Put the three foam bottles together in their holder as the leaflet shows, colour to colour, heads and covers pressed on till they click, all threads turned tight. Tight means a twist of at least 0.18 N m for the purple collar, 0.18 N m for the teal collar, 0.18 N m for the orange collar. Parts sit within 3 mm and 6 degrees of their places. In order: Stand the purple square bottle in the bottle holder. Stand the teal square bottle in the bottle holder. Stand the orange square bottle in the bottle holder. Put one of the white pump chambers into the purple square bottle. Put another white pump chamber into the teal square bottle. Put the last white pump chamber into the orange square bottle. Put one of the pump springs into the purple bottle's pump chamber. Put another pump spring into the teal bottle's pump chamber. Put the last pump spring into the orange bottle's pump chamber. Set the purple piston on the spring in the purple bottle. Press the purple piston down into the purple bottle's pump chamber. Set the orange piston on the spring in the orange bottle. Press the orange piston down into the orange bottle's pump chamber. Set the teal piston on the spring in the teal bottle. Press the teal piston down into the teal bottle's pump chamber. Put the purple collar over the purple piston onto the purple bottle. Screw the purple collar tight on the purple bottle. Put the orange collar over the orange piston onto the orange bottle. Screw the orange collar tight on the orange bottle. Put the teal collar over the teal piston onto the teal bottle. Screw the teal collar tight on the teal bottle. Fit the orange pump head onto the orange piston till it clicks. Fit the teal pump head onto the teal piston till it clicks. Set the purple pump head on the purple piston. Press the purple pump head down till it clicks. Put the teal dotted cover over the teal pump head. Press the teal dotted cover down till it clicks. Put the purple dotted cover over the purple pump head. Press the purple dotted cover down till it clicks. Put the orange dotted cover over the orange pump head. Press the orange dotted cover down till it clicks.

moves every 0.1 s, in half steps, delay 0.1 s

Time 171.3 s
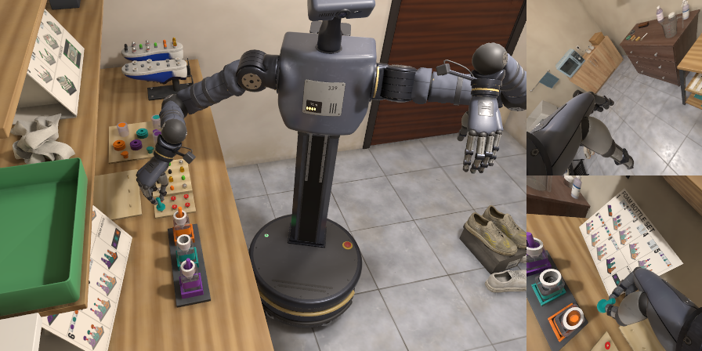C543 R423750491503600498425501434001t515534624i516555625m507545562r490543556l478542551e425730585 L624679466500600500515500599096t515512623i521394624m504394625r487393622l472396602e682677528

R553504411496494507500
R550508417496494507500
R540512439498496506500
R523514462
R511510483499498502500
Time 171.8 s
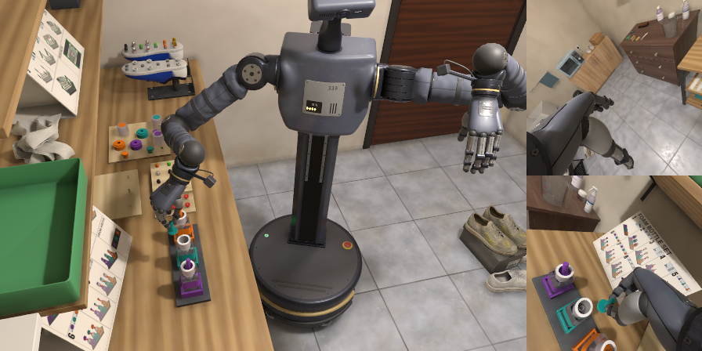C543 R435752470496600497428495431001t515534624i516555625m507545562r490543556l478542551e427734561 L624679466500600500515500599096t515512623i521394624m504394625r487393622l472396602e682677528

hold
hold
hold
R517504498497500500500
R534508497
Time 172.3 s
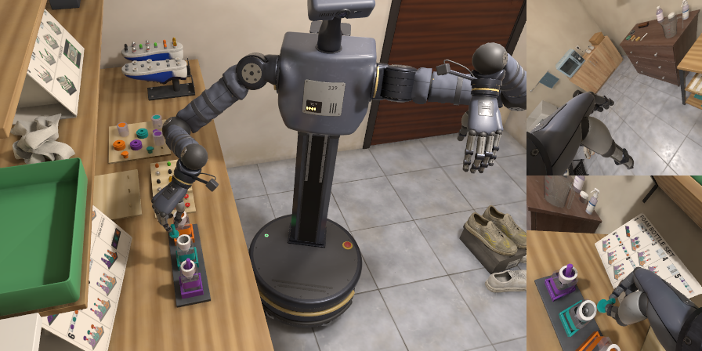C543 R436753469496600496428494431001t515534624i516555625m507545562r490543556l478542551e429735559 L624679466500600500515500599096t515512623i521394624m504394625r487393622l472396602e682677528

R534510497499500502500
R524510496499500502500
R513516497
R503518500
R500512500
